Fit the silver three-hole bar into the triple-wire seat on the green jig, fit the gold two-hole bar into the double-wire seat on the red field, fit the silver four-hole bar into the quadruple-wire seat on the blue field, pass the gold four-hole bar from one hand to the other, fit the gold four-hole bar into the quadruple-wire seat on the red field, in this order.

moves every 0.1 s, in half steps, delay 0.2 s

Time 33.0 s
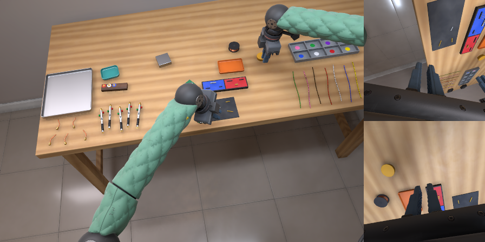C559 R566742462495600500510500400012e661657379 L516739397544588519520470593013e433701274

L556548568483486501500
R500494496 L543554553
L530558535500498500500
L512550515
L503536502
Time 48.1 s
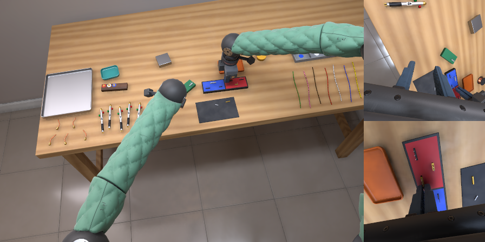C559 R527768457494600500510500401004e624655390 L471739410491591541542466584039e429682269

hold
R502496497500500500509
hold
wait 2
R499486497
R499468497
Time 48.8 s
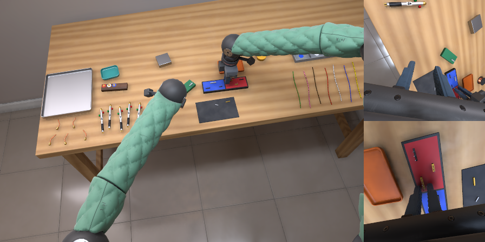C559 R528769457494600500510500401013e624655390 L471739410490591541542466584039e429682269

R502454497
R506446494e489488498
R512440496500500500526
R518436495
R526436493
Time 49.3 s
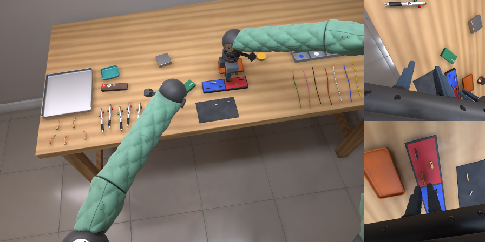C559 R528761457494600500511500401013e626652388 L471739410490591541542466584039e429682269

R528434494
R523440493
R516454493
R510470495
hold
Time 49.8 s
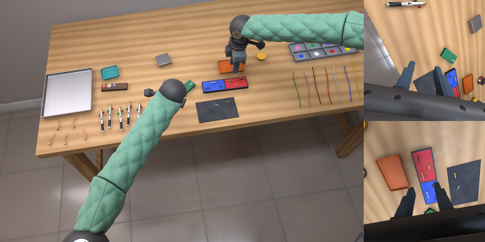C559 R534744456494600500511500401039e635647384 L471739410490591541542466584039e429682269

L499498497
hold
L500496496
hold
hold
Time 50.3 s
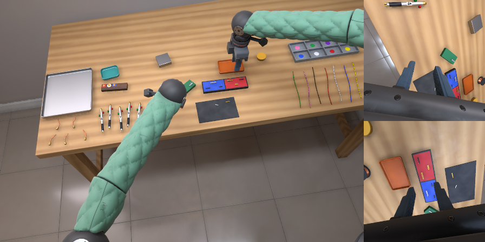C559 R535741456494600500510500401039e637646383 L471739410491591541542466584039e429682269

R502496497
hold
hold
hold
hold
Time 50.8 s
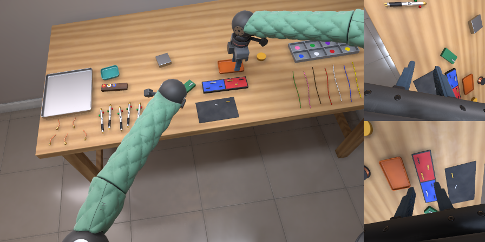C559 R535741456494600500511500401039e637646383 L471739410490591541542466584039e428682269

hold
hold
hold
hold
hold
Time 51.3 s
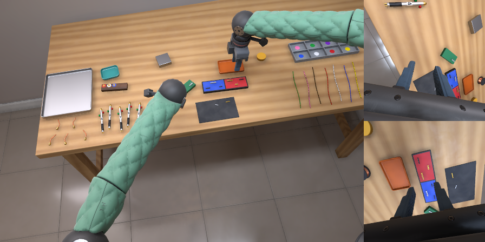C559 R535741456494600500511500401039e637646383 L471739410490591541542466584039e428682269

done
